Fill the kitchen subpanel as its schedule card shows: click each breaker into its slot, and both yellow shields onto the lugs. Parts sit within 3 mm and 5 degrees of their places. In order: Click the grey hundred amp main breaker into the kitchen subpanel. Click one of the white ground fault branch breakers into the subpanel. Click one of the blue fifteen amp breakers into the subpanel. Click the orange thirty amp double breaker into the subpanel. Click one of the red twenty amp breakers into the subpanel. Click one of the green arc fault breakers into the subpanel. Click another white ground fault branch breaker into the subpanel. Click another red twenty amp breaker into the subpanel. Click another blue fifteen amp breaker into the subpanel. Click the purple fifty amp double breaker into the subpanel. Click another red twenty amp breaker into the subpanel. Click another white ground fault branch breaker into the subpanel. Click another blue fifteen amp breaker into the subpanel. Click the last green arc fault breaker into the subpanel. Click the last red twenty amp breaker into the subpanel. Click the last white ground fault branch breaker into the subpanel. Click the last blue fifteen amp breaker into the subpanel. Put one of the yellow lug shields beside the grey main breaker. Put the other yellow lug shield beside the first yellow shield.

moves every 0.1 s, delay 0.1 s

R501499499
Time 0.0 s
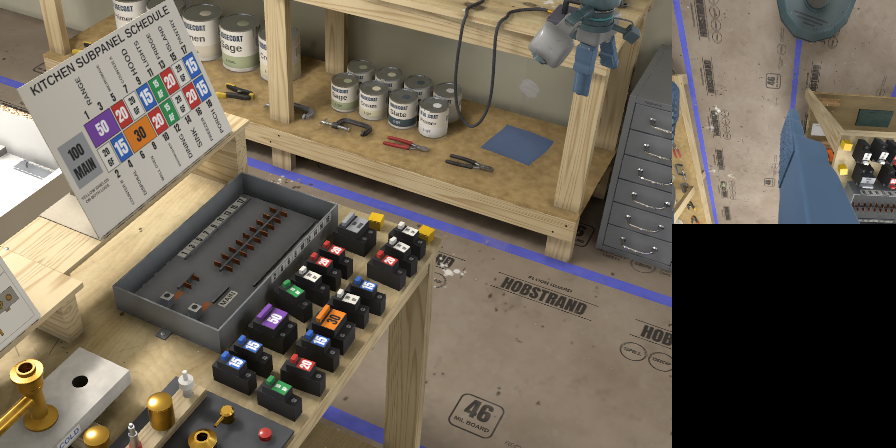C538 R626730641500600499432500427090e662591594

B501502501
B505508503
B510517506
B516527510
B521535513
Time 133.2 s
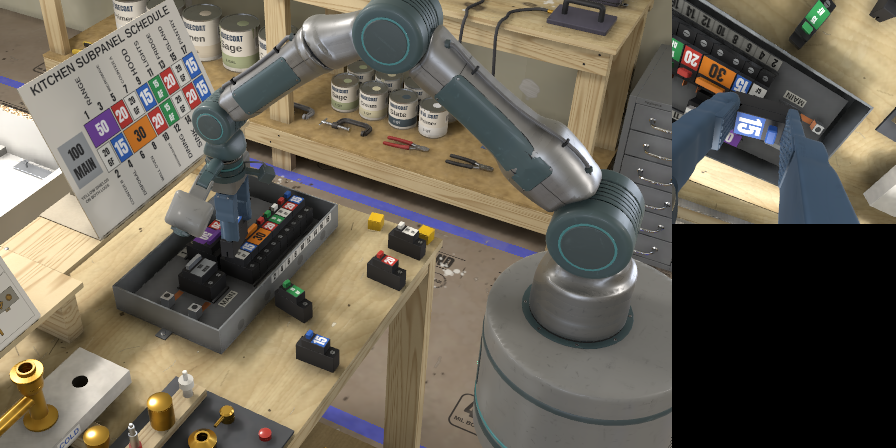C538 R456766576499600500481500402045e527645544

R503498555501446499500
R503500553501448500500
R504501549501452500500
R504502542501461500500
R503505534501471500500
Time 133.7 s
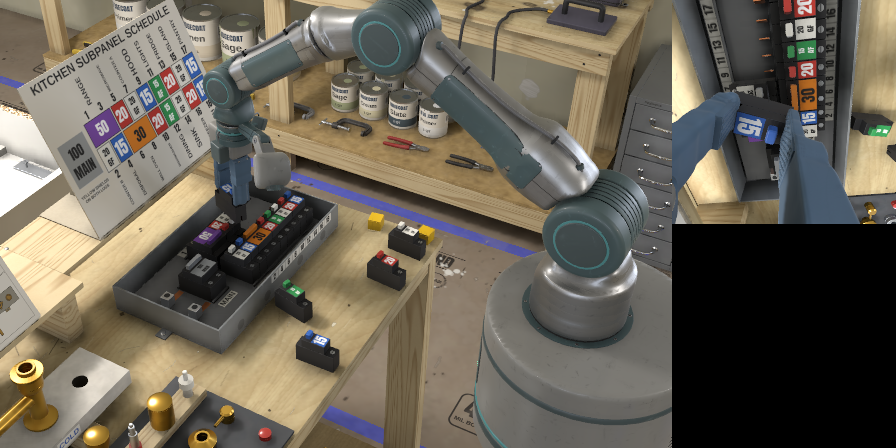C538 R458766604500600499567499426045e528655558

R502512528502482500500
R501521523501490500490
R501529512
R501533501
R501527495
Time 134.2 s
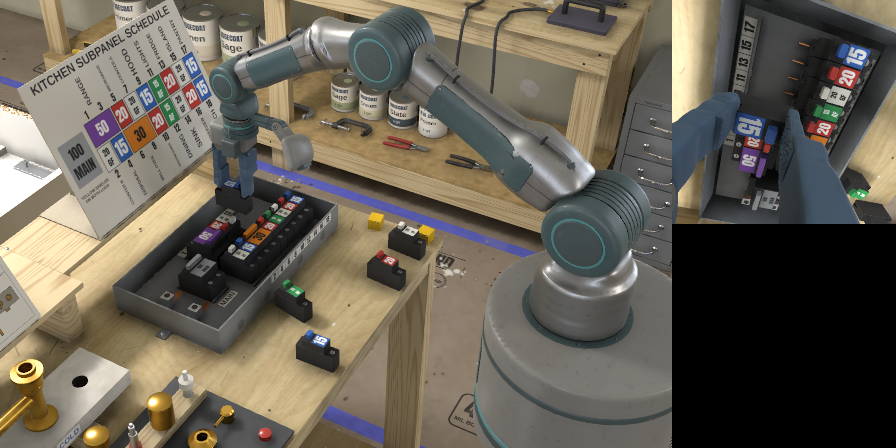C538 R459775618500600499587499450045e526667566

R500517495
R500507497
R501502498
hold
hold
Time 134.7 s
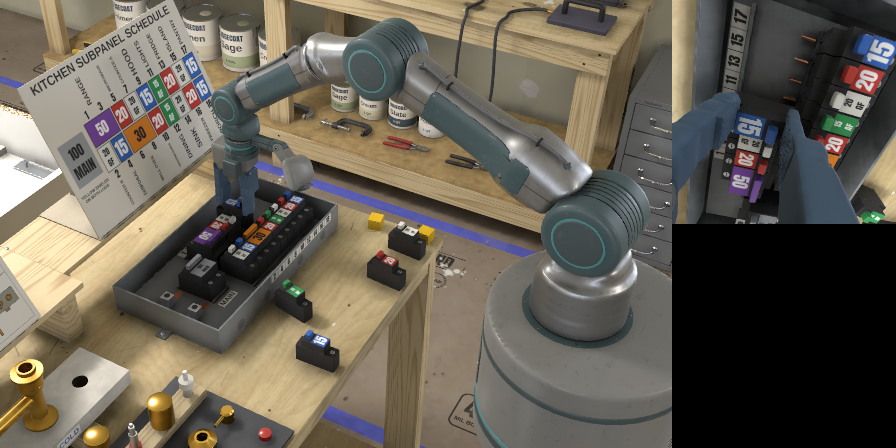C538 R459784617500600500586500450045e524671567

hold
hold
R500498498
R500498497
hold
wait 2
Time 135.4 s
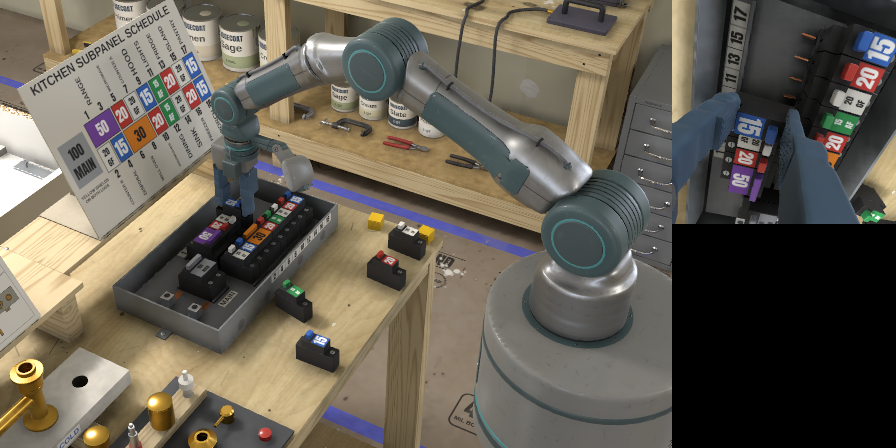C538 R458784616500600500586500450045e524671567

R500500496
R500503494501500501500
R500506494
R500507497
R501509499
R501510499
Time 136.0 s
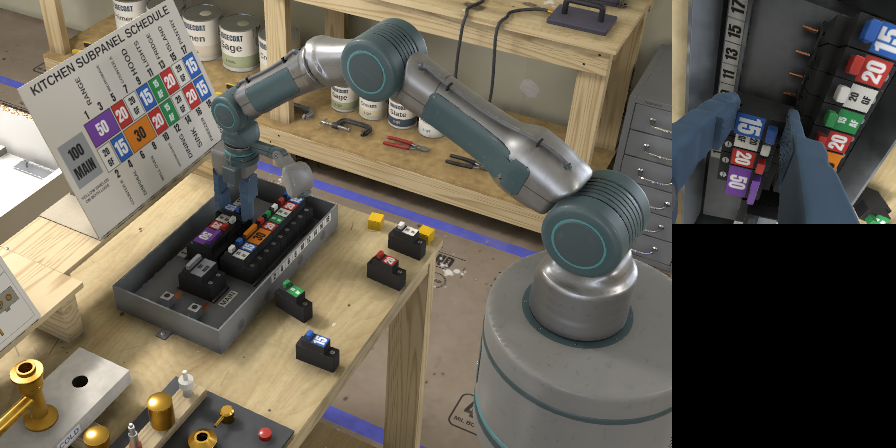C538 R458786615499600501586501450045e524671566

R501510499
R501510499
R501513499
R500514499
hold
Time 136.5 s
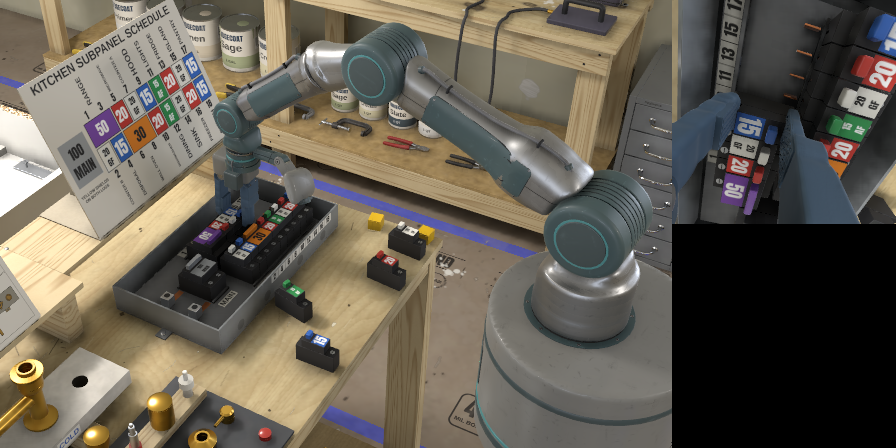C538 R458789615499600501586501450045e523674567

R501511499
R501503499
R501497499
R501495498
hold
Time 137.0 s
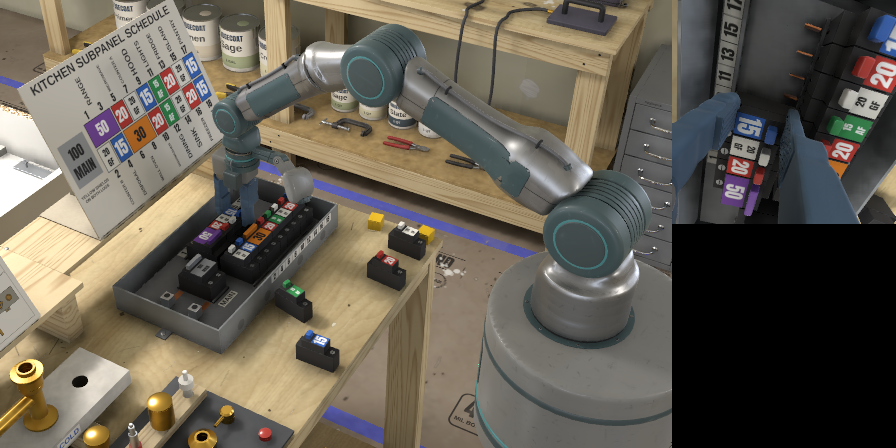C538 R458789615499600500586501450045e523673567

hold
R502497498
hold
R502497498500500500500
hold
R502497498500500500512
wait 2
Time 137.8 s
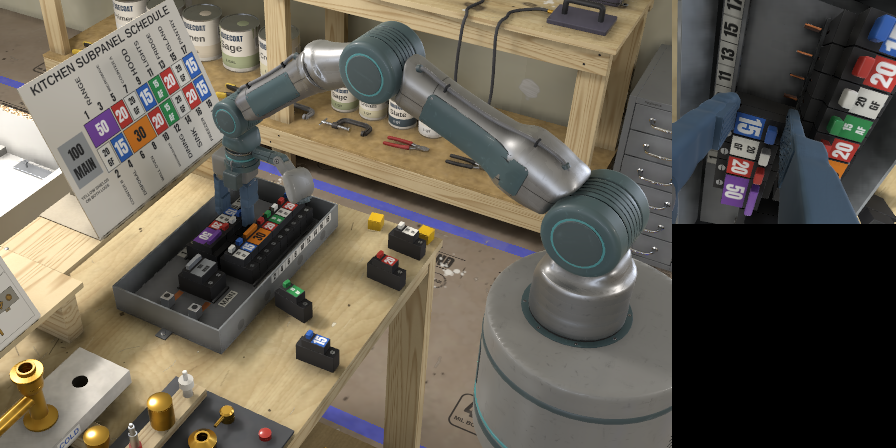C538 R458789615499600500586501450045e523672567

hold
hold
R500498499
R501495499
R501490499500500499500
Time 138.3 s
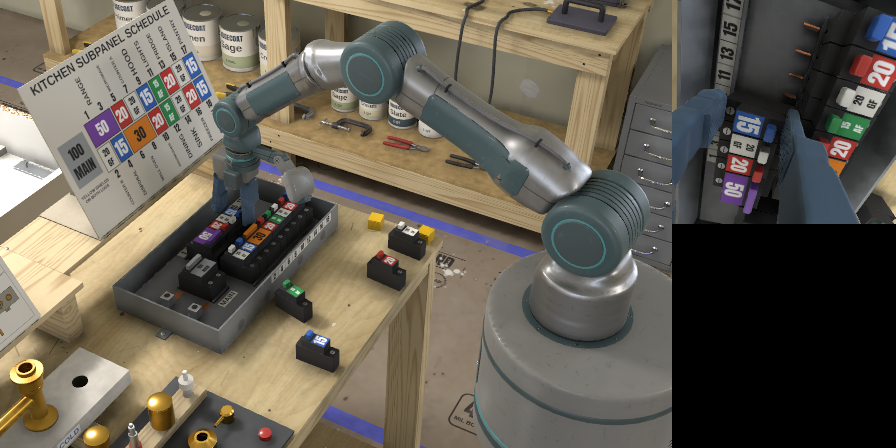C538 R458789615499600500586501450057e523672566

R502485499
R502479497500502500500
R503475494500506500500
R505479489500515500500
R506486485500526500500
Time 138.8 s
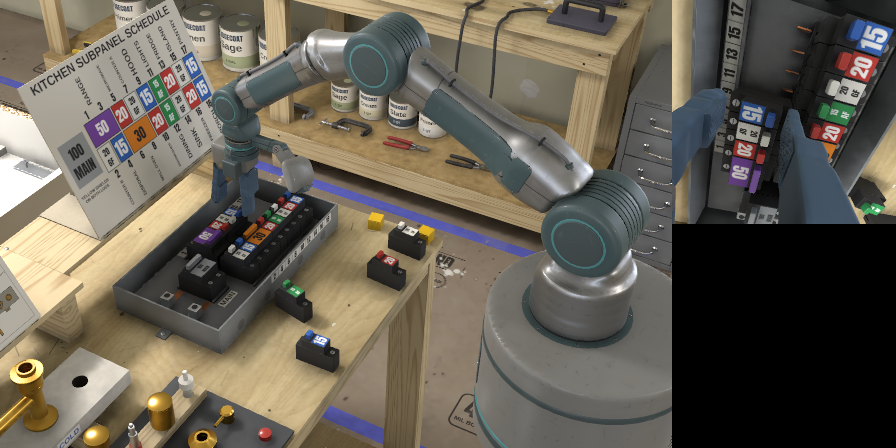C538 R459781614500600500585500447057e525667565

R508493481500538500500
R509495478500546501500
R510496476500550501500
R511497475499552501500
R510498476499552500500
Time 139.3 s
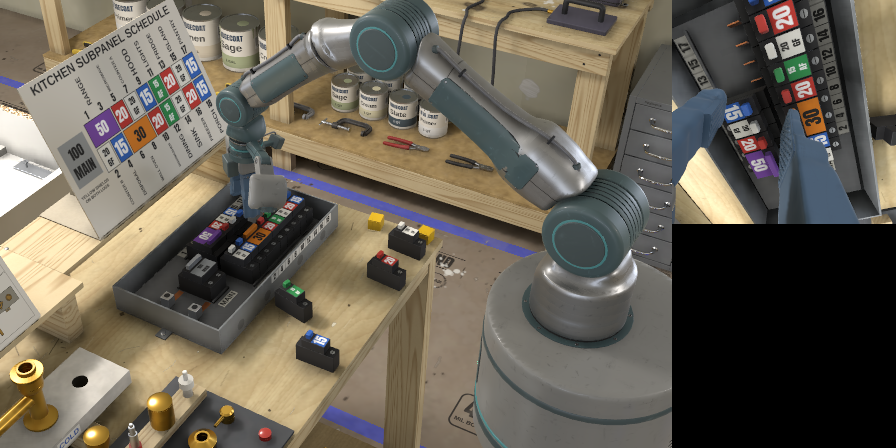C538 R463777604499600501533501406057e527657560

R510499477499552500500
R510499476499552501500
R510499476499552501500
R510498476499552501500
R511499475499552500500
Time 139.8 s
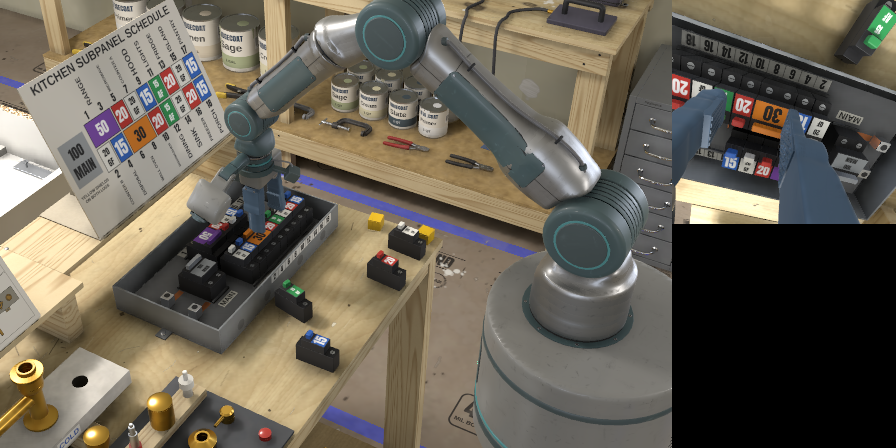C538 R467777592500600500444500417057e529650554

R511500475500552500500
R511500475500552500500
R510501475500552501500
R510501475500552501500
R511502477500549500500
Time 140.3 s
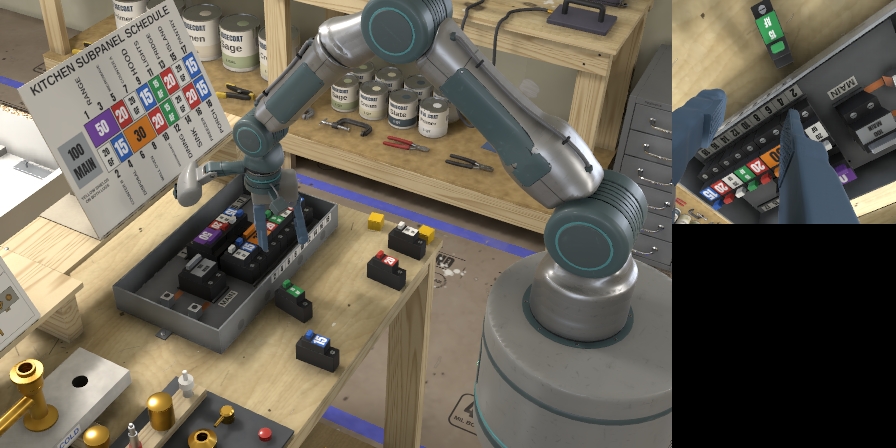C538 R472777580500600500400500495057e531644548

R509502479499544500500
R509505480499535500500
R508507482500526500500
R507509485500516500500
R505510490500507500500
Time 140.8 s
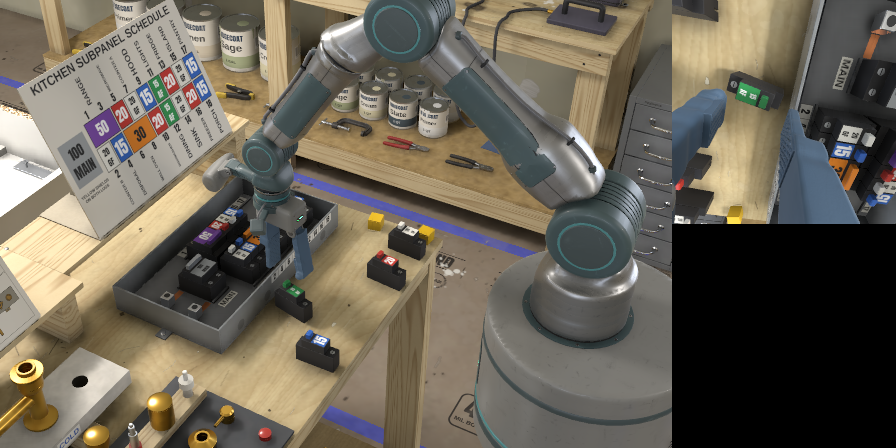C538 R477780569500600500421500561057e531641543

R503507496500502500500
hold
hold
R502499499
hold
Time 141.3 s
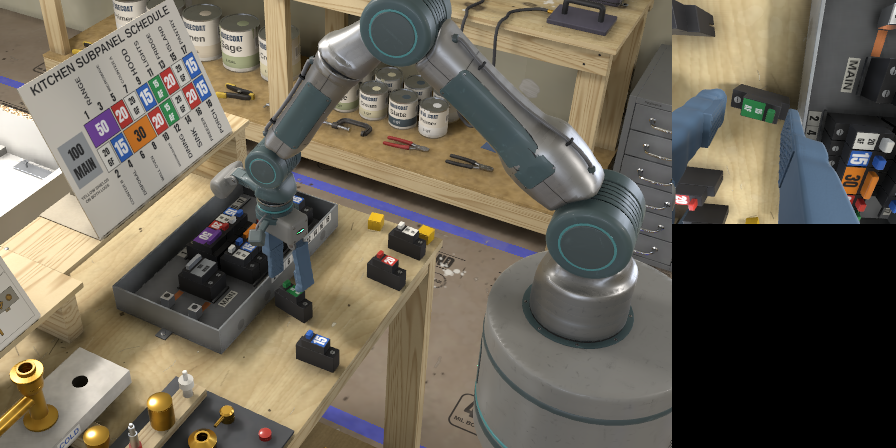C538 R478783567500600500425500566057e530642543

R501504499
R501510499500499500500
R501517498
R501519498
R502517498
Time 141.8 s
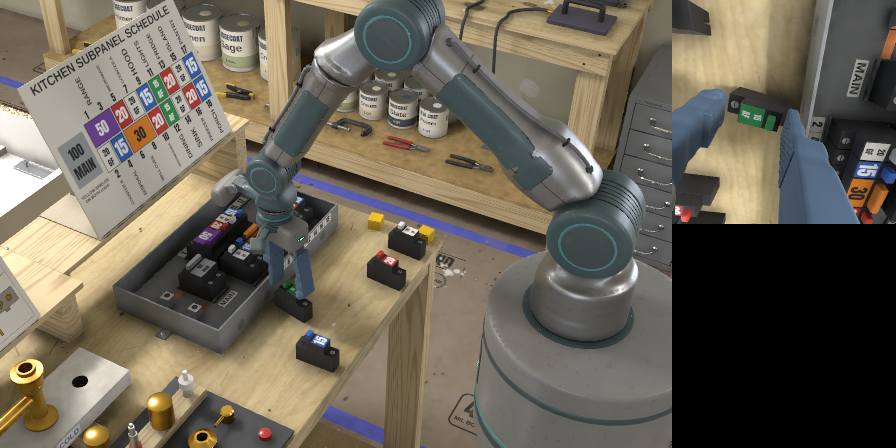C538 R478788566500600500425500566057e528645543

R503511498
R503505499
hold
hold
R501499499500500500485
hold
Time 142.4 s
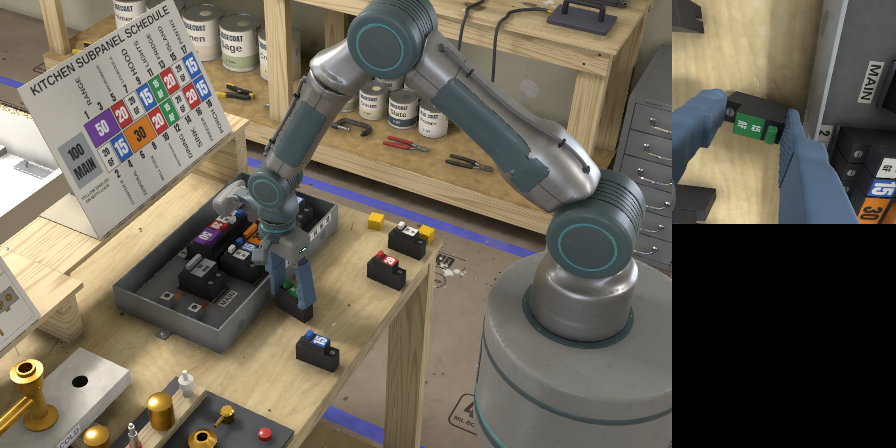C538 R478793566500600500425500566057e525648544

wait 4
R501499500500500500496
hold
R501499501
hold
R501499501
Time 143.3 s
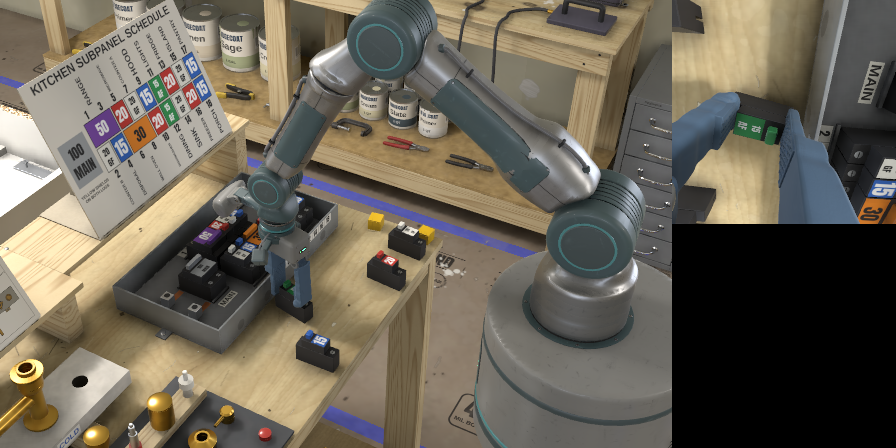C538 R478793566500600500425500566045e525648544

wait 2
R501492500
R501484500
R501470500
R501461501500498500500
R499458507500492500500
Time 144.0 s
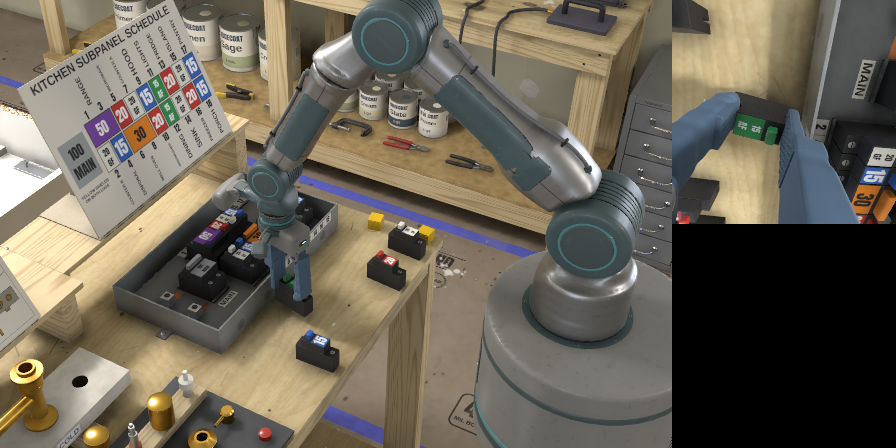C538 R478788566500600500425500566045e528645543

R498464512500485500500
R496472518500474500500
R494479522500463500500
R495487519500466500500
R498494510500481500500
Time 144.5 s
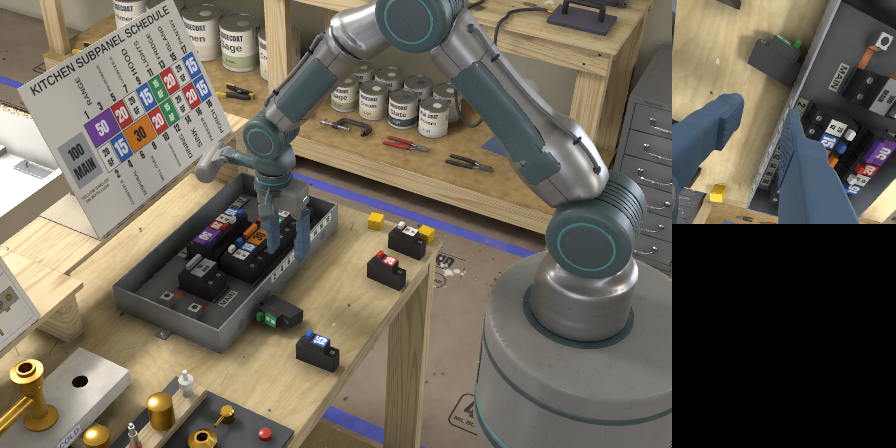C538 R476770574500600500404499528041e535637544

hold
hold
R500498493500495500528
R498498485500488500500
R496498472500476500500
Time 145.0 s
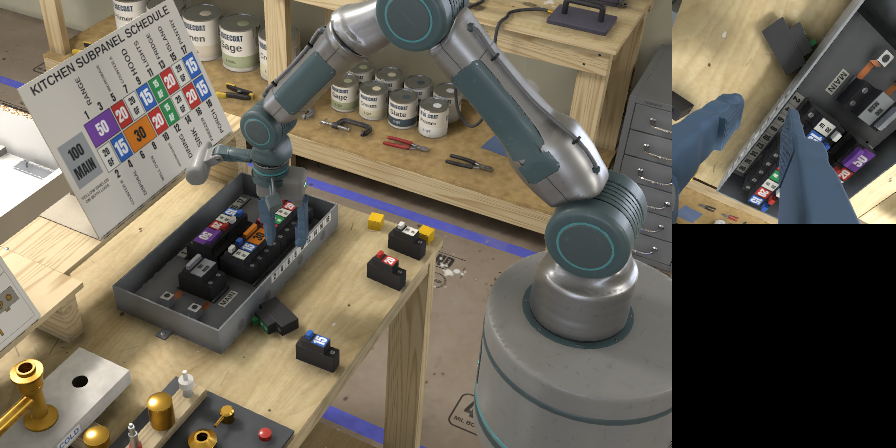C538 R476770574500600500401500514042e535637543

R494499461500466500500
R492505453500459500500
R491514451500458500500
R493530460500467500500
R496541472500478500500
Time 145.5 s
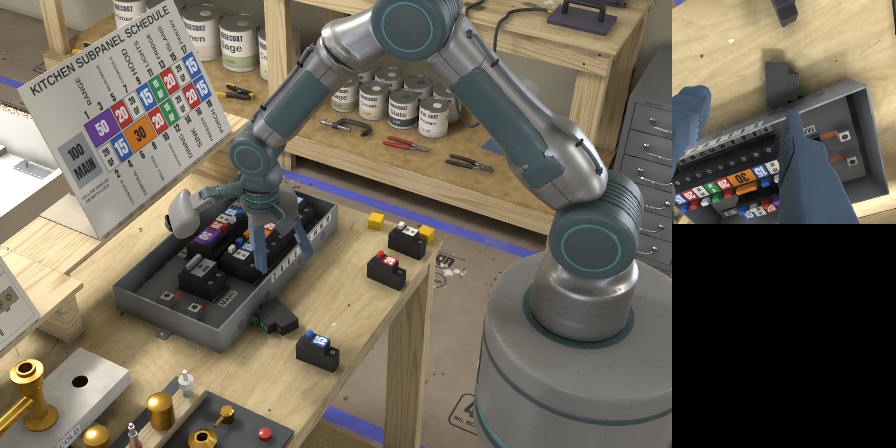C538 R471774554500600500412500453069e530638533

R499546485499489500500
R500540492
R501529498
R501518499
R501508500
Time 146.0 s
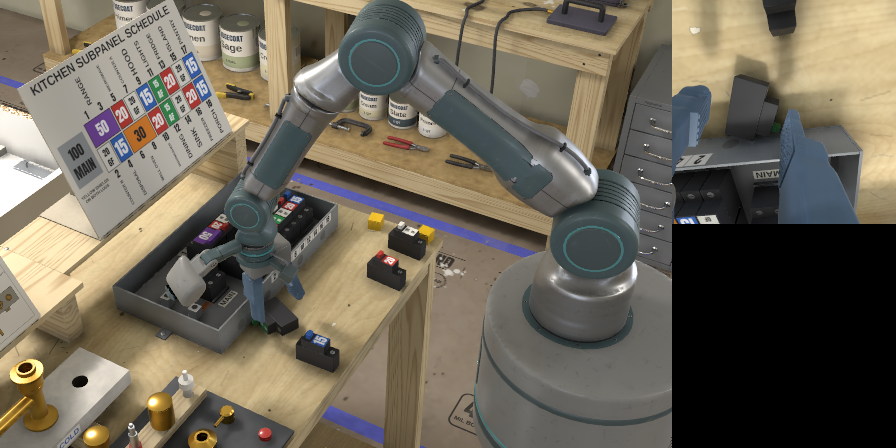C538 R470793547500600500420500440069e520650533

hold
hold
hold
R504500502
R505502502
R505504502
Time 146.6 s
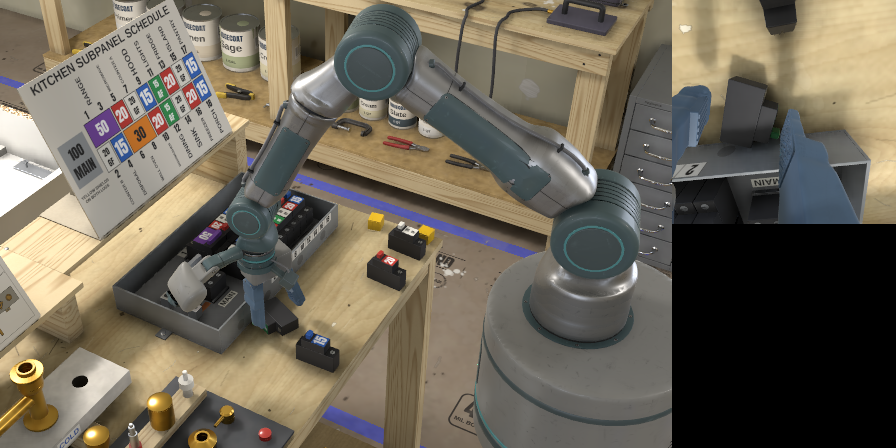C538 R470795548500600500419500441069e520650533

R503507501
R502510501
R501512501
R502511500
R502508500500500500482
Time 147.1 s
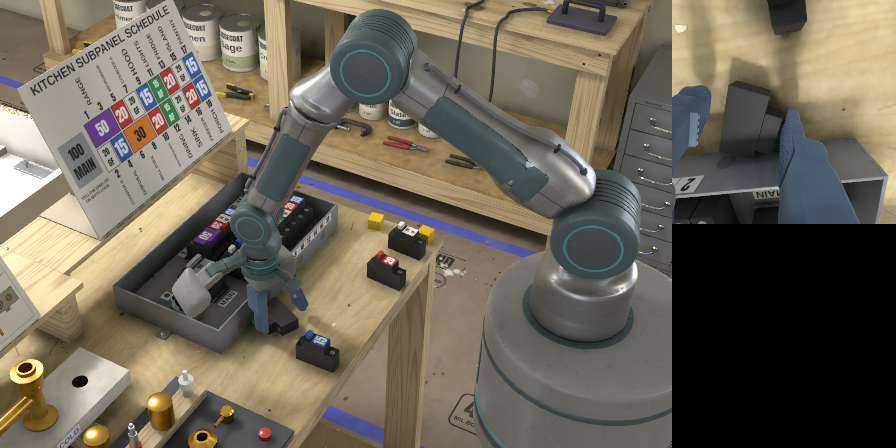C538 R471800548500600500419500441069e518653534

R502503501
R502500502
R503499501
hold
hold
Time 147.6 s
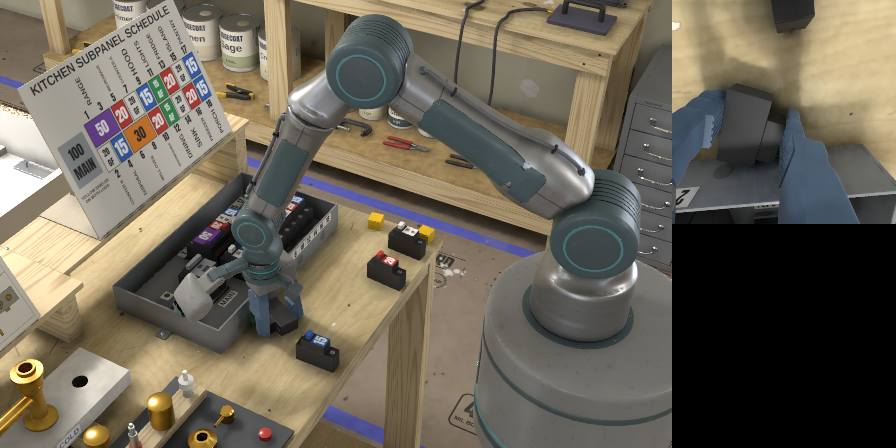C538 R472802549500600500419500441055e517655535

R501498500500500500495
hold
hold
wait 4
R506494501
R513491502
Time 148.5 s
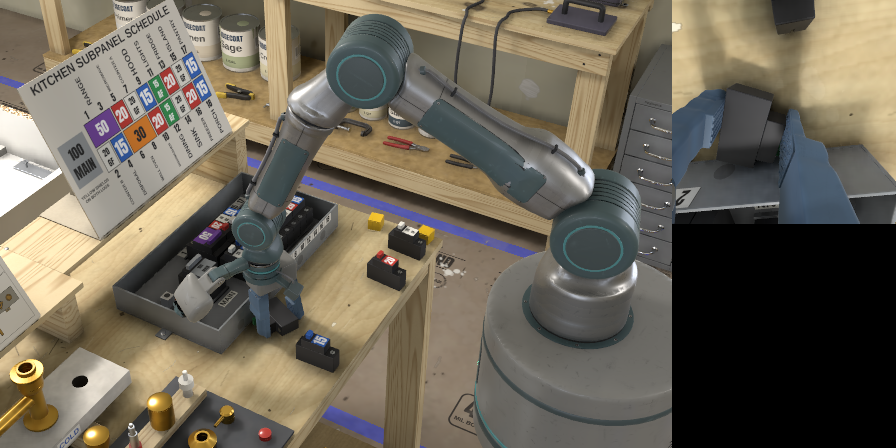C538 R472802549500600500419500441055e517655535

R527492505
R540496508
R546498509
R544498508
R533499506
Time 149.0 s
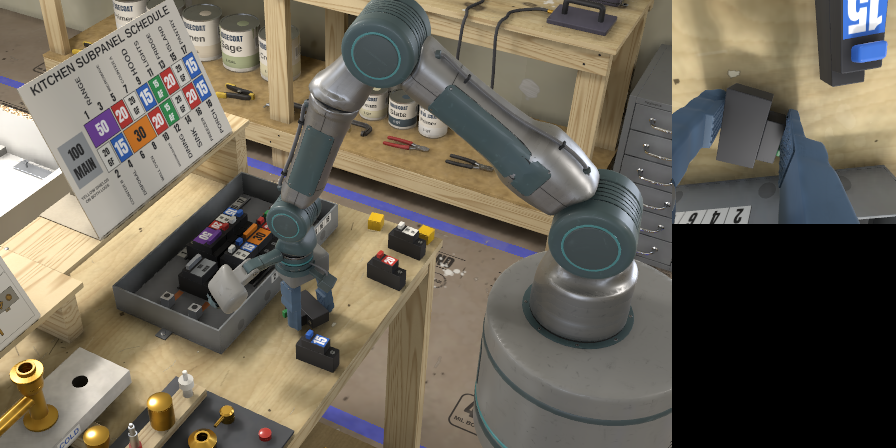C538 R489800552499600500419499441055e523648538

R521501504
R510502502501500499500
R504503500
R501503499
R501502500
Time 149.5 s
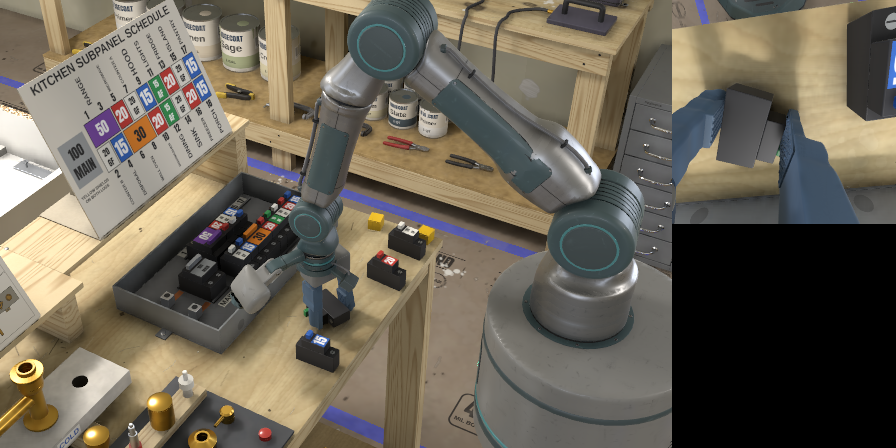C538 R496801553500600500419500441055e525647541

hold
hold
hold
R501499499500500500514
hold
R501499500
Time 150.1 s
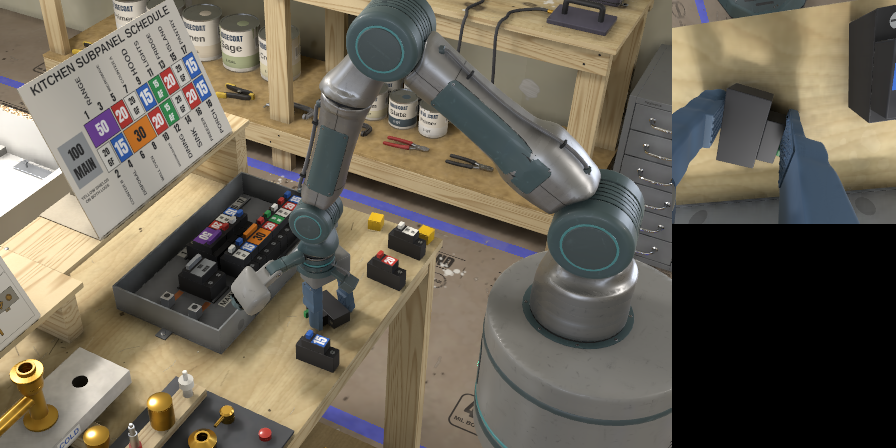C538 R496802553500600500419500441057e524647541

hold
hold
R500498499
R500496499500500500488
R500490499500499500500
R501485499500497499500
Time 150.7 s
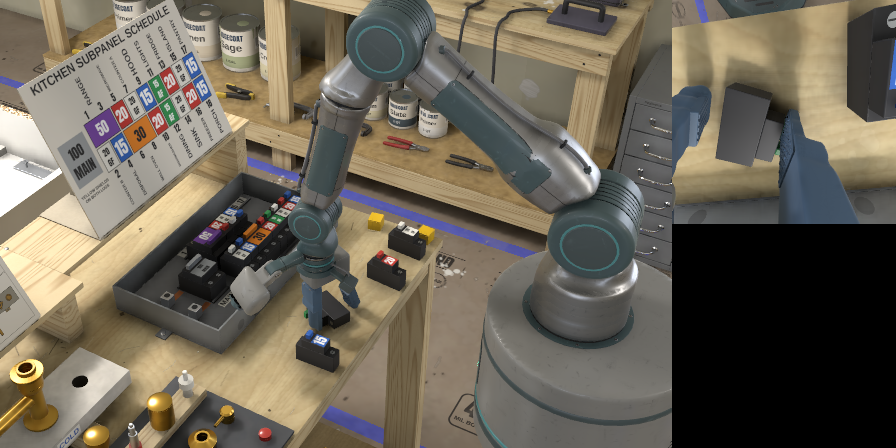C538 R496801553500600500419501441069e525647541

R502482499499491497500
R502483499499484494500
R503486499500476491500
R503489499500471488500
R504491498500467485500
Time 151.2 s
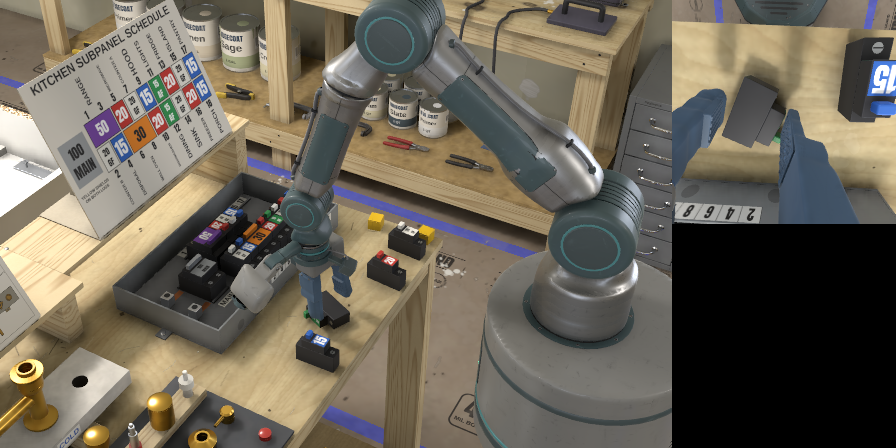C538 R496794552508600500434505425057e527643538

R504494499500466482500
R505496499500465479500
R505497500500466477500
R505497500500466475500
R505497500500467474500
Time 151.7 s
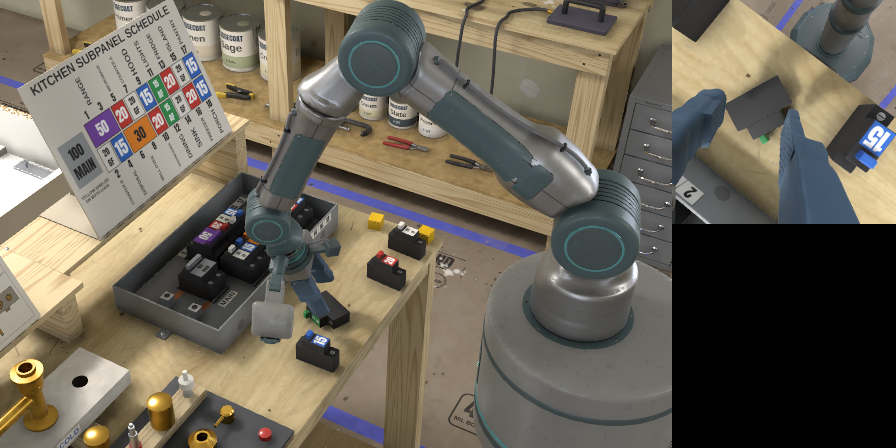C538 R498792552536592513493517402057e520649531

R505497500500469473500
R504497501501472473500
R504498501502477476500
R503499501502483481500
R503500501501489488500
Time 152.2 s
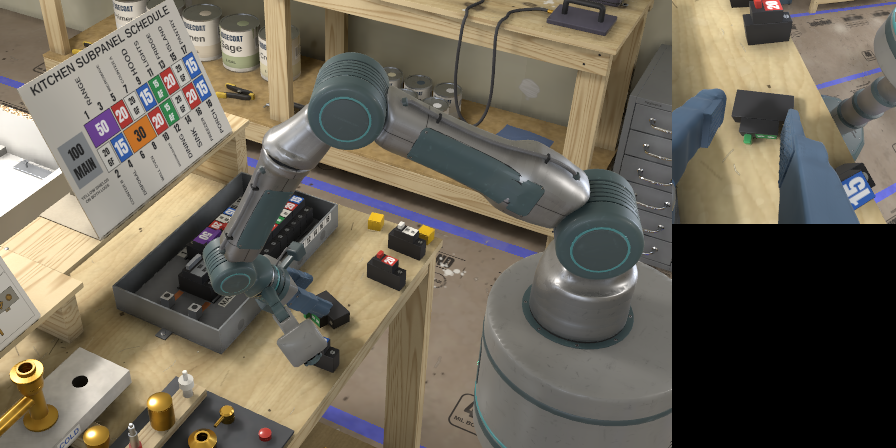C538 R500791552561569539549506413057e509664521

R502502501501493493500
hold
hold
R502499500500500500500
hold
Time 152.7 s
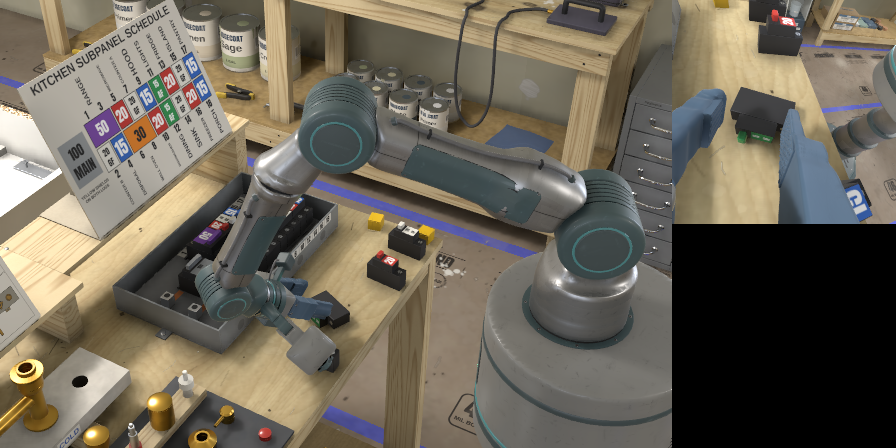C538 R500791552564561547559500419057e506670518

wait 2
R501500501
R501502501
R501504501500501500500
R501506501
R501509501
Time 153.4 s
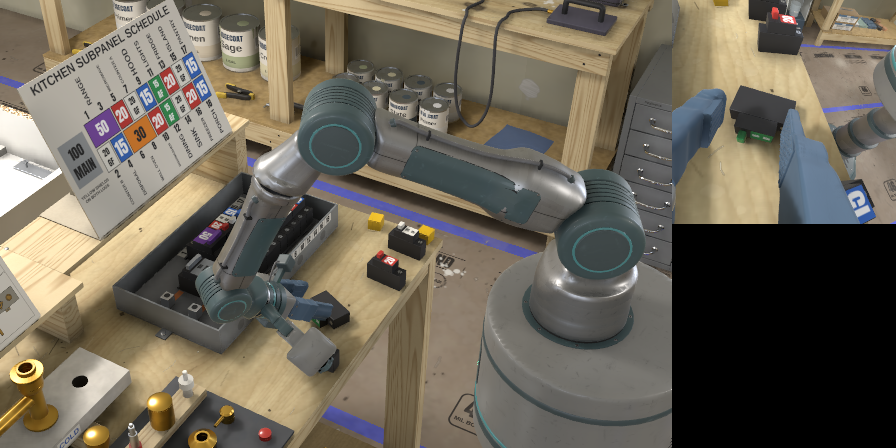C538 R500793553564561547559500419057e506671518

R501511501
R501510501
R501507501500500501484
R500503501
R500500502
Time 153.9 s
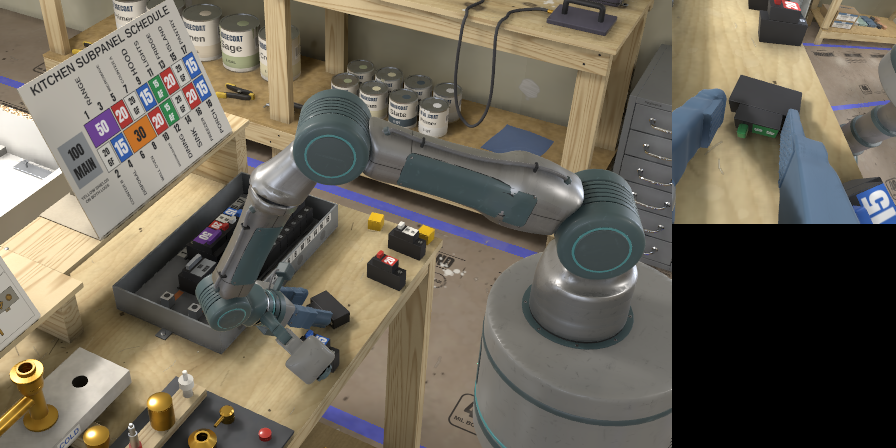C538 R500798553564561547558500419057e504675518

R500499502
hold
hold
R501499500500500500495
hold
